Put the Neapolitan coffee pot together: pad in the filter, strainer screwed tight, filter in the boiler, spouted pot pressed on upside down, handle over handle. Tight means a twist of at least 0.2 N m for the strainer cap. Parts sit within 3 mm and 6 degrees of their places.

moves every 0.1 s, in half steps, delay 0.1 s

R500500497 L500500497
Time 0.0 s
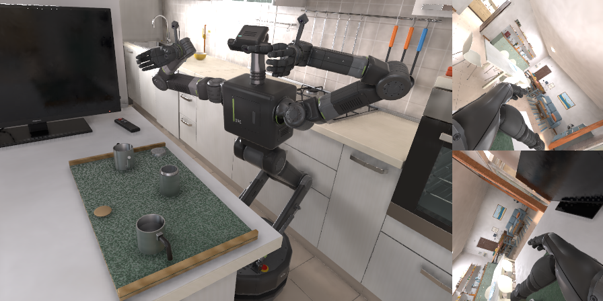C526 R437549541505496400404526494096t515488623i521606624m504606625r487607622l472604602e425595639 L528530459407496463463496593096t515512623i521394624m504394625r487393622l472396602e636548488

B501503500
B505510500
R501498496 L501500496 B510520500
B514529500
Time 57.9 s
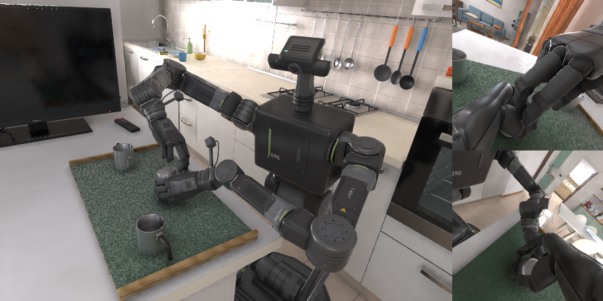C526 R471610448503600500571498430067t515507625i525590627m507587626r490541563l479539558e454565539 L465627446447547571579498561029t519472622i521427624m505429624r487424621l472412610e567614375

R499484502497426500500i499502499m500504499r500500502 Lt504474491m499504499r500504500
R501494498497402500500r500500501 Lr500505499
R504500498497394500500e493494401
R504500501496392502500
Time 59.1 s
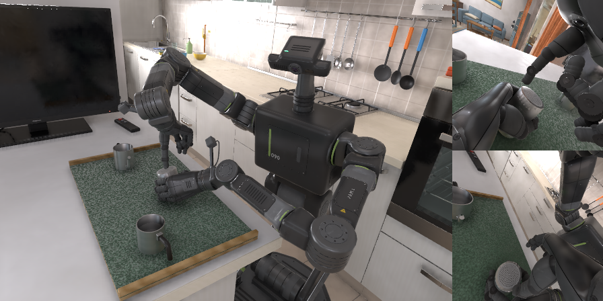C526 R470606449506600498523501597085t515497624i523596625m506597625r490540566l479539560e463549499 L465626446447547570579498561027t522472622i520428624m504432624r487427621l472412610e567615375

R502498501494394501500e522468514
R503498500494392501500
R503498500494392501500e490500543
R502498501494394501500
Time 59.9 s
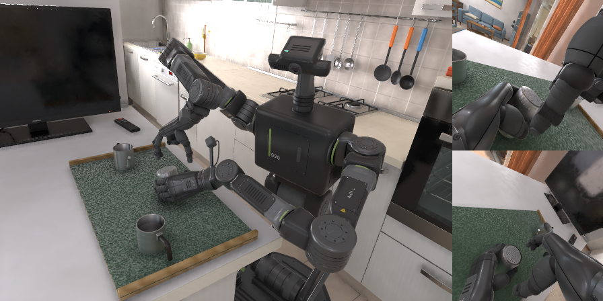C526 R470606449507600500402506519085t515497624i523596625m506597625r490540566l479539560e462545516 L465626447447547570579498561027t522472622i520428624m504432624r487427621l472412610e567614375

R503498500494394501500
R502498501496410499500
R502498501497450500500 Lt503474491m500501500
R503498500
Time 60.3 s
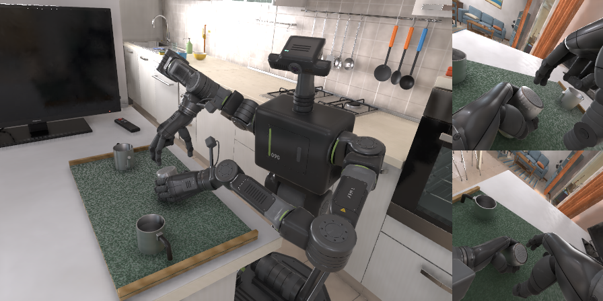C526 R470606449506600501416506447085t515497624i523596625m506597625r490540566l479539560e456557534 L464627447447547570579498561027t522472622i520428624m504432624r487427621l472412610e567615375

hold
hold
hold
hold
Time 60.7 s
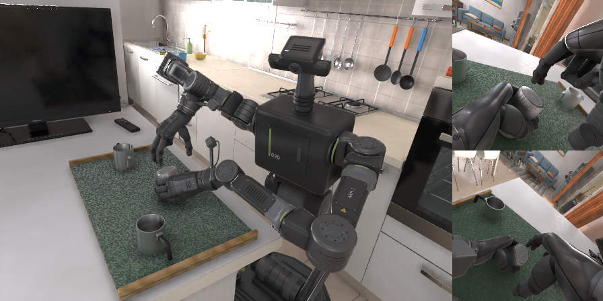C526 R470606448505600501420505441085t515497624i523596625m506597625r490540566l479539560e455559535 L465627446447547570579498561027t523472622i520428624m504432624r487427621l472412610e567615375

R503500502
hold
hold
hold
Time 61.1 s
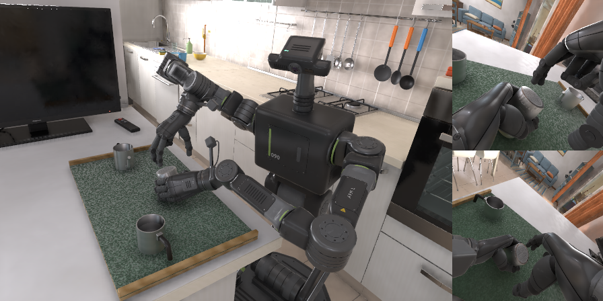C526 R470607449505600501419505441085t515497624i523596625m506597625r490540566l479539560e455559536 L464627447447547570579498561027t523472622i520428624m504432624r487427621l472412610e567615375

R486494495494508488500t500505500i500495500m500495500
R471492488487516477500t500510501i500495501m500495501r500500499l500500499
R465494486485520473500t500502500i500498500m500498500r500499500l501500500
R471500488485518473500t500507500i500496500m500496500r500500499
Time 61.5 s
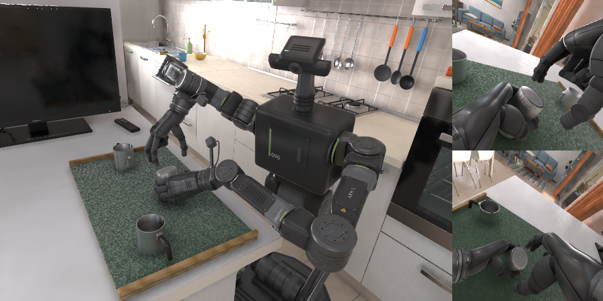C526 R466606447516599495416511447074t515503625i523592626m506593625r490540566l478539559e455562538 L464627447447547570579498561027t523472622i520428624m504432624r487427621l472412610e567615375

R484516485487514477500t501516500i500491500m500491500r500500497l500500498
R498534486492510484500t500498500i501500500m500499500r500500501l499500500
R506538489496506492500i500503500m500503500r500500501l500500501
R510530493
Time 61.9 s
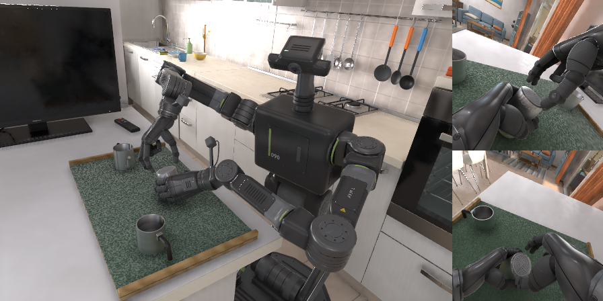C526 R463611444530594485414520454065t515508625i524588626m506588625r490540565l478539559e453567539 L464627447447547570579498561027t523472622i520428624m504432624r487427621l472412610e567615375

R510516497
Rt500499500
hold
hold
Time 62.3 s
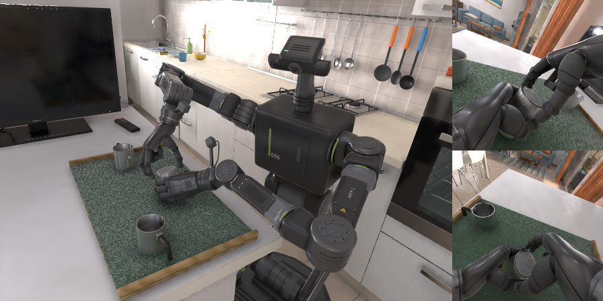C526 R464614443530594485414520454074t515502625i523591626m506591625r490540566l479539560e452569539 L464627447447547570579498561027t523472622i520428624m504432624r487427621l472412610e567615375

hold
hold
R502498497
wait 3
Rt500503500i500496500m500495500
hold
Rt500503500i500496500m500495500
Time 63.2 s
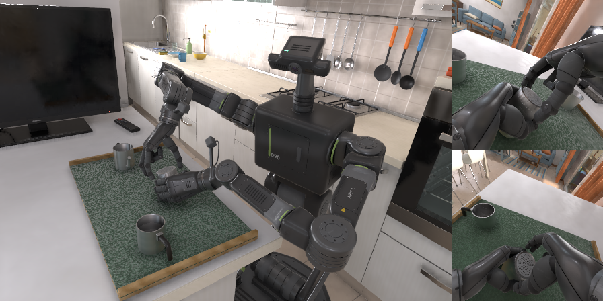C526 R464614443530594485414520454073t515503625i523590626m506590625r490540566l479539560e452568538 L464627447447547570579498561027t523472622i520428624m504432624r487427621l472412610e567615375

Rt500503500i500496500m500495500
Rt500503500i500496500m500495500
Rt500503500i500496500m500495500
Rt500503500i500496500m500495500
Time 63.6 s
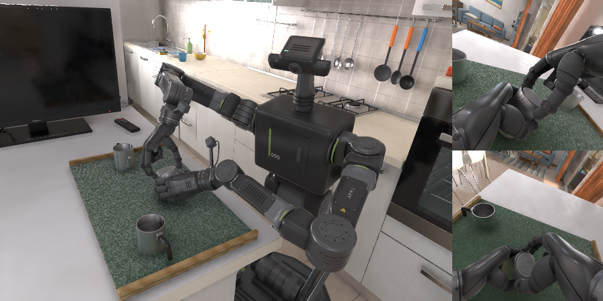C526 R464614443530594485414520454062t515506625i523584626m506583625r490540566l479539560e452568538 L464627447447547570579498561027t523472622i520428624m504432624r487427621l472412610e567615375

Rt500504500i500495500m500499500
Ri500495500m500501500
Rt500499500i500495500
Rt501512499i500494499m500493499r500500499l500500499
Rt502526496i499488498m500486497r500500497l500500497
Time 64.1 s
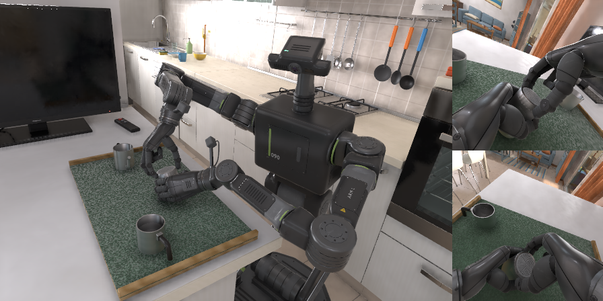C526 R464614443530594485414520454057t515509625i524579626m506582625r490540566l479539560e452568538 L464627447447547570579498561027t523472622i520428624m504432624r487427621l472412610e567615375

Rt503537492i498483497m499482496l501500497
Ri498483497r500500497l501501497
Rt503537491i498480496m500481495r500500497l501501497
hold
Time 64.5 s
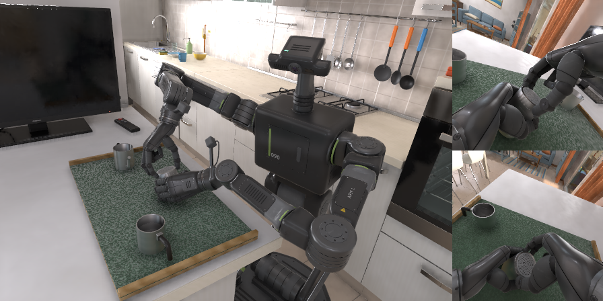C526 R464614443530594485414520454052t515512624i524578625m505579625r490540562l479540556e452568538 L464627447447547570579498561027t523472622i520428624m504432624r487428621l472412610e567615375

Rr500500497l500500498
hold
Rr500501497l500500498
R504496501503508500500
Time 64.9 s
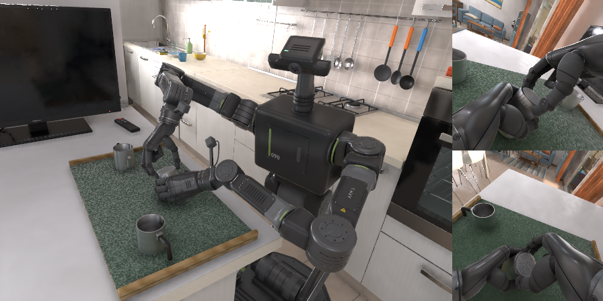C526 R464614443530594485414520454052t515512625i524578625m506579625r490540559l479540554e452568538 L464627447447547570579498561027t523472622i520428624m504432624r487427621l472412610e567615375

R504496501505518496500
R503496500508526496500r500501499l500501499 L503498500
R502498501508530496500
R502498501507524498500e505480481
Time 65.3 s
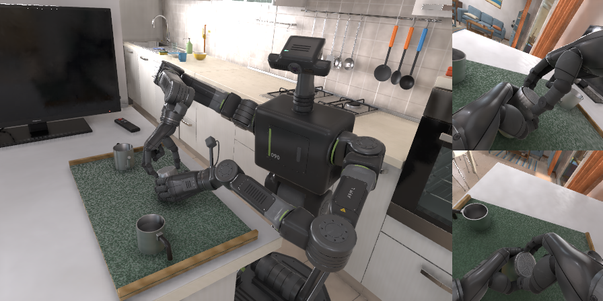C526 R464614443530594485409524467051t510512624i525577625m507580625r490541557l478541552e452566536 L464627447447547571580498561027t523472622i520428624m504432624r487428621l472412610e567615375

Rt510537491m499480494r499501499l500501499
R503496502503504500500t513537491
R503498500500498500500 L503498500500500500500
R503498500 L503498500
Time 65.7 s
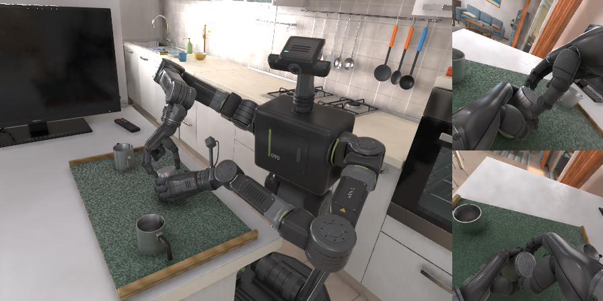C526 R464614443530594484407525474051t509512624i525577625m507580625r490542556l478542551e453564533 L465627447448547571580498560027t523472622i520428624m504432624r487428621l472412610e567614375

Rt513537491i496481496r500501500 Lt503474491r500503500
hold
Rt513537490m498480494
Lt501486496i500509499r500501500
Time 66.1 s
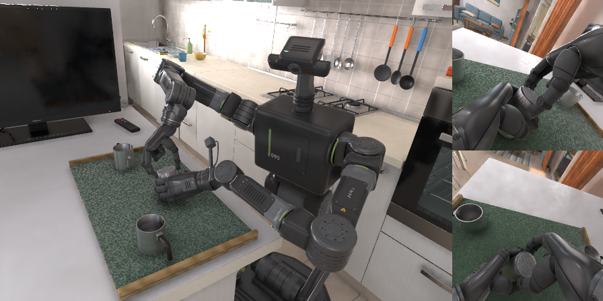C526 R464614443530594484407525472052t511512624i525577625m507580625r490543556l478542551e453564534 L465627447449547572580497559026t523471622i520428624m504432624r487428621l472412610e567614375

R502498501500504500500 L503498500499498502500t499500500i500500501m500499500r500499500l500499500
Lt499501500i500499500r500498500
Lt499502500i500499500m500498500r500497500l500498499
Rt502538491m501484496 Lt500502500i500499499m500497500r500497500l500498499
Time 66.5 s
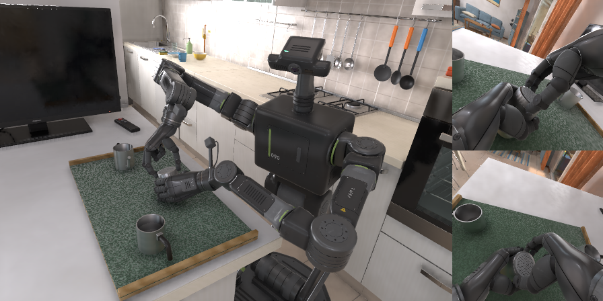C526 R464615443530594484407525473051t521511624i523578625m505577625r490543556l478542551e453564534 L464627447448547571580498560030t523473622i520426624m504431624r487427622l472412609e567614375

Lt500502500i500498500m500496500r500497500l500497499
Rt499538491 Lt497511502i500491501m500488501r500492500l500492497
R503496500t498538490m500484495 Lt495518502i500483501m500484501r500487500l500488495
Lt494521502i501478500m500481501r500484500l500489495
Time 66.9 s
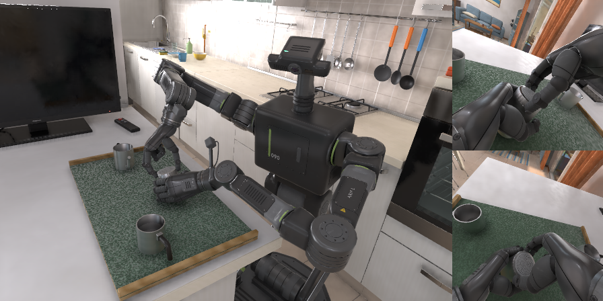C526 R464615443530594484407525474051t521511625i523578625m506577625r490543556l478542551e453564534 L465627447448547571580498560046t522481623i520418625m504422625r487420622l472405607e567614375

Rt498538491 Lt495521501i501475497m500482500r500483500
Lt497519499i500488499m500482499r500483500l500497498
Rt498538491 Lt498513498i500498500m500487499r501490500
L508494493i500501501r500493500
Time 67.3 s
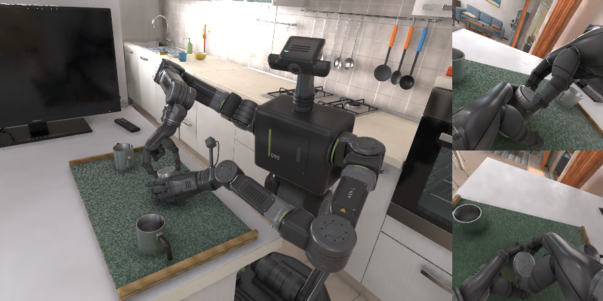C526 R464614443530594484407525474052t518511625i523578625m505578625r490543556l478542551e453564534 L465627447448547571580498560096t516508624i521393624m503398625r487398622l473398603e567615375

L517486481t500503499
L528478464
L539472449
R504486498500496503500 L547468443
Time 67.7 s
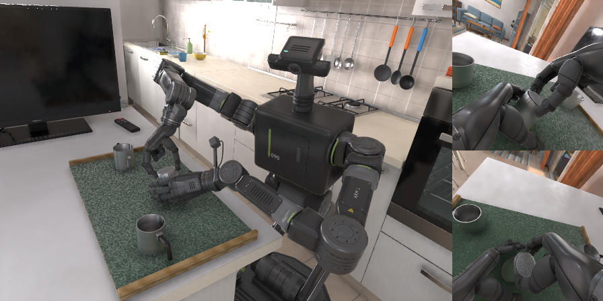C526 R464614443530594484407525474052t516511625i523577625m505578625r490543556l478542551e453564534 L469624442448547571580498560096t515512623i521394624m503394625r487393622l473398604e571612372

R504466498502492504500 L555464439
R504446495504488508500 L561462446
R505428486503482512500 L570460458500500500500e579458473
R505430464503480515500 L573464480e570464481
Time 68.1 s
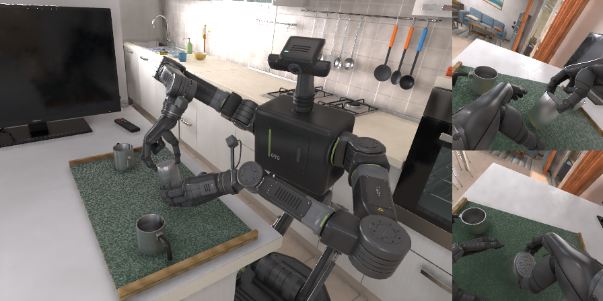C526 R464607442526596488408521468052t516511625i523577625m505578625r490543556l478542551e454562533 L480617429447547571580498560096t515512623i521394624m503394625r487393622l473398604e586606365

R506442434503478515500t501538491m501482495 L570468501
R505458411505478516500 L558476509
R506472404505480514500 L544482509
R506480404503482512500 L528488506
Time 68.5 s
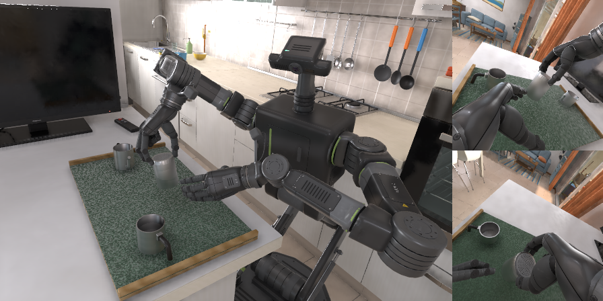C526 R465596427517598494412512454052t514511624i524577625m506578625r490543556l478542551e456554520 L494611429447547571580498560096t515512623i521394624m503394625r487393622l473398604e599600362

R505484405502482514500 L514492505
R504484402500482513500e528486411
R506488404501482511500
R507490409501484511500
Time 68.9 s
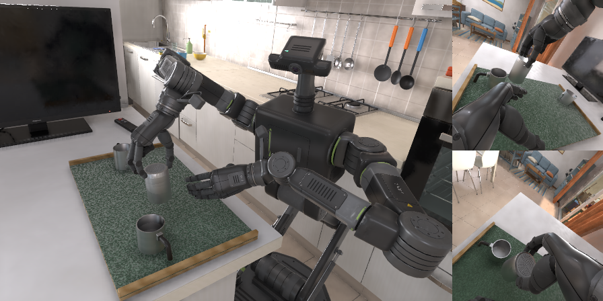C526 R465593406509600499419506442052t514511624i524577625m506579625r490543556l478542551e461550500 L496610430448547571580498560096t515512623i521394624m503394625r487393622l473398603e602599361

R505494418501486511500
R502502438500488510500
R501516466500492507500
R500518487499496504500
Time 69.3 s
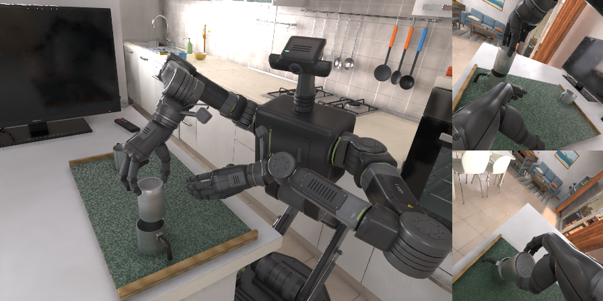C526 R466594390501600501425502434052t514511624i524577625m506579625r490543556l478542551e468551484 L496610429448547571580498560096t515512623i521394624m503394625r487393622l473398603e601599361

hold
hold
hold
hold
hold
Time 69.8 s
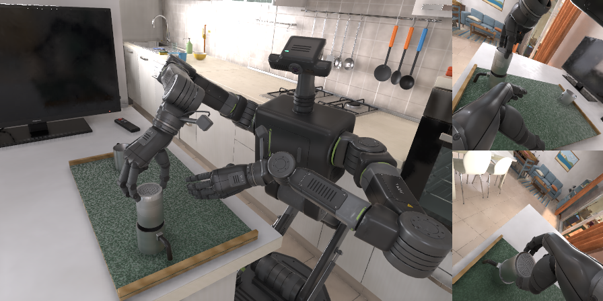C526 R466596389500600501425501434052t514511624i524577625m506579625r490543556l478542551e468552483 L496610430448547571580498560096t515512623i521394624m503394625r487393622l473397603e601599361

hold
R499498504 L499498504
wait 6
Rt504538491
hold
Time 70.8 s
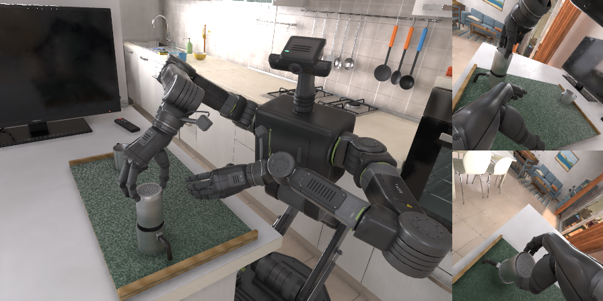C526 R466596389500600501425501434052t514511624i524577625m506579625r490543556l478542551e467552483 L496610430448547571580498560096t515512623i521394624m503394625r487393622l472397603e601599361

hold
hold
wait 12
R500500503
R499506504500500503500
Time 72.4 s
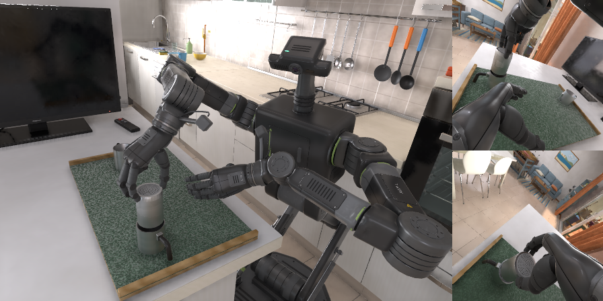C526 R466596389500600501425501434052t515511625i524577625m506578625r490543556l478542551e467552483 L496610430448547571580498560096t515512623i521394624m503394625r487393622l472397603e601599361

R499518504
R500528503
R502538501
R502544501
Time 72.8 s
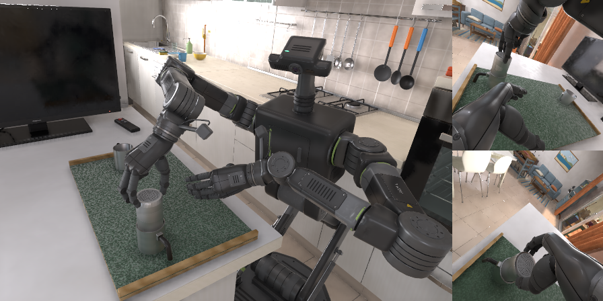C526 R466601389499600501425500434052t515511625i524577625m506578625r490543556l478542551e467554483 L496610430448547571580498560096t515512623i521394624m503394625r487393622l472397603e601599361

R502548504
R500546503
R500538503
R500530503
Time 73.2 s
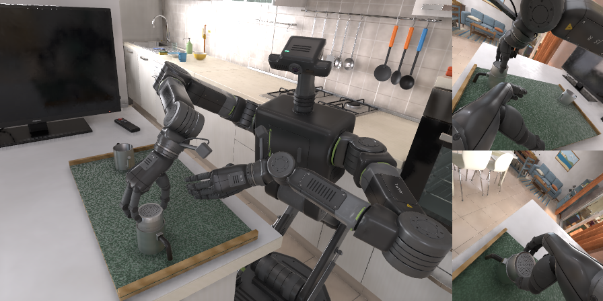C526 R466612389499600501425500434052t515511625i524577625m506578625r490543556l478542551e464558482 L496610430448547571580498560096t515512623i521394624m503394625r487393622l472397603e601599361

R502514501
hold
hold
R502498504
hold
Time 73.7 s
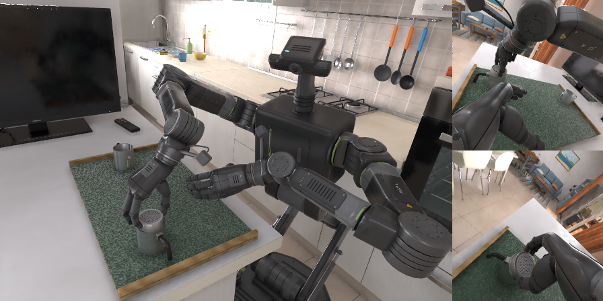C526 R466615389499600501425500434052t515511625i524577625m506578625r490543556l478542551e464559482 L496610430448547571580498560096t515512623i521394624m503394625r487393622l472397603e601599361

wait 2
Rt501526496i498487498m501488497
Rt500506500i500497500m500497500
Rt500499500i500501500m500501500
R499496504498500499500t500499500i500501500m500501500
R494488518492502494500t500499500i500502500m500502500e489496524
R485480536484504488500t500498500i500502500m500502500e476494555
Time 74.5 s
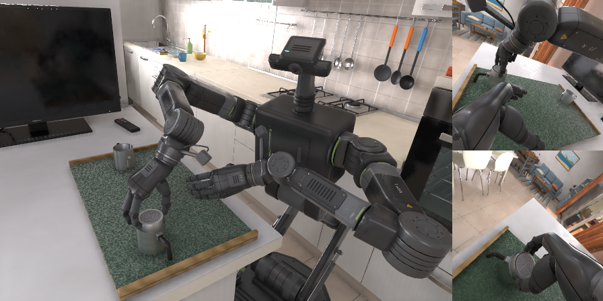C526 R466615389500600500425500434057t515509625i524580626m506581626r490543556l478542551e463559482 L496610430448547571580498560096t515512623i521394624m503394625r487393622l472397603e601599361

R471480561480506487500t500495500i500506500m500506500r500499502l500499501e460504588
R461482581481506488500t500492500i499512500m500511500r500500504l500500503e456514607
R454486596483506487500t500489500i500515500m500514500r500499504l500499503e459522620
R453486600483504487500t500487499i500516499m500516499r500497504l501498506e467528628
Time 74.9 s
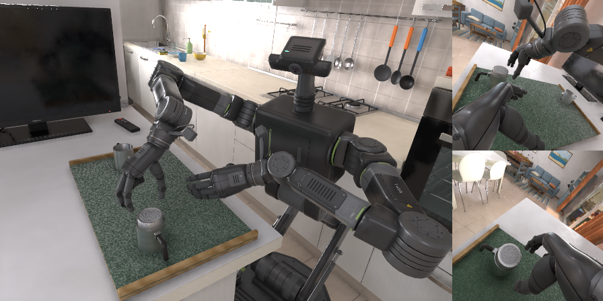C526 R459611403509599486422498437073t515502625i524590626m506590626r490542559l478541553e456560499 L496610430448547571580498560096t515512623i521394624m503394625r487393622l472397603e601599361

R454488599483504487500t500487498m500514499r500498504e478532627
R454488599484506488500t500492498i500506499r500499505l500500503
R454488599484506488500i500504499m500504500l500500502
R453488600484506488500
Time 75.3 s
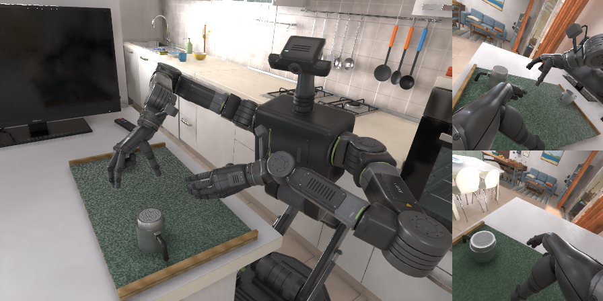C526 R449608423517595473420497441096t515488623i524604625m506606625r490540565l478540558e451567527 L496610430448547571580498560096t515512623i521394624m503394625r487393622l472397603e601599361

R454488599483504489500
R454488599483504489500
R454490599484506488500
R456490597484506488500
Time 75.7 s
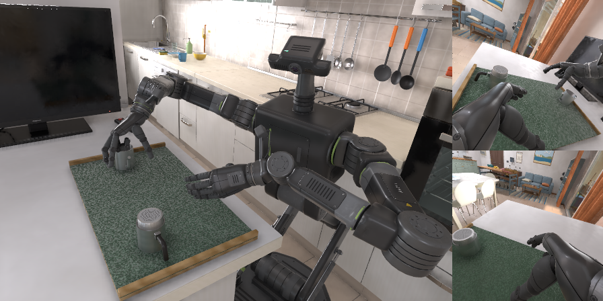C526 R438606444523589460417497444096t515487623i524606624m506607625r490540566l478539559e454579552 L496610430448547571580498560096t515512623i521394624m503394625r487393622l472397603e601599361

R454490599483506487500
R454490599483504487500
R457492598481504488500
R456494597481506488500
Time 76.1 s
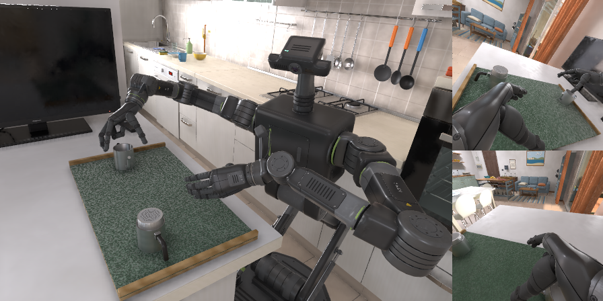C526 R428604465530580448415498448096t515487623i524606624m506607625r490540566l478539559e463592570 L496610430448547571580498560096t515512623i521394624m503394625r487393622l472397603e601599361

R459498590484506488500e539540538
R465502579484506488500e535540530
R477514553483504489500 L503498500
R489522527485504491500
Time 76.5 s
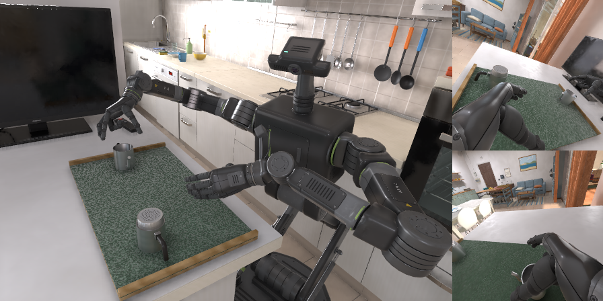C526 R420604483534569436412499452096t515487623i524606624m506607625r490540566l478539559e472601580 L496610430448547571580498560096t515512623i521394624m503394625r487393622l472397603e601600361

R497518510492504494500
hold
hold
hold
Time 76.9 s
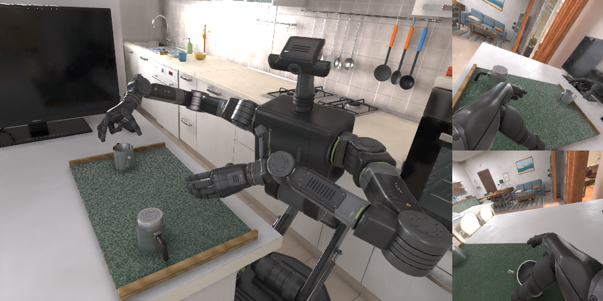C526 R419607485535565432412500453096t515487623i524606624m506607625r490540566l478539559e475604582 L496610430448547571580498560096t515512623i521394624m503394625r487393622l472397603e601599361

hold
hold
R504498498
R505498496
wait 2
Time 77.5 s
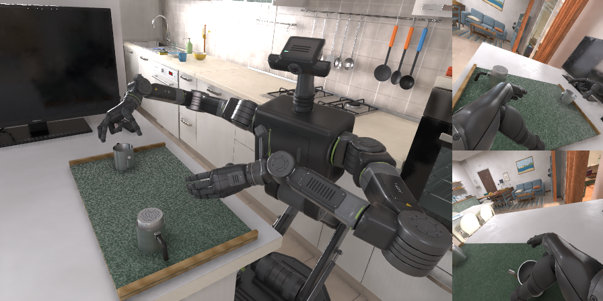C526 R419608485535565433412500453096t515487623i524606624m506607625r490540566l478539559e475604582 L496610430448547571580498560096t515512623i521394624m503394625r487393622l472397603e601599361

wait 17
Ri499500500r500499505l501499501
Ri498500500m499500500r500500526l502497517
Ri498500500m498500500r498525550l499512540
Ri498500500m498500500r497560548l493546545
Rr498558526l492565522
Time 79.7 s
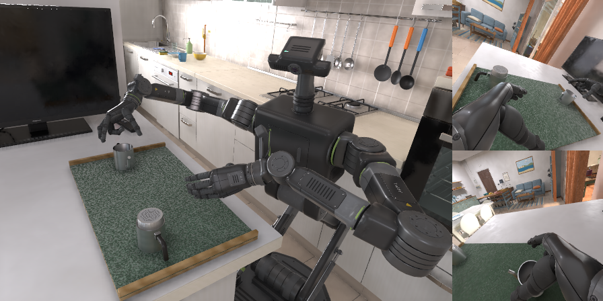C526 R419608485535565433412500453096t515487623i522606624m505607625r489542597l480537581e475604582 L496610430448547571580498560096t515512623i521394624m503394625r487393622l472397603e601599361

Rr500535504l493550500
Rr500516498l500520494
Rr500509498l501504498
R503500500t500510502i500492501m500496500r500498499l501494503
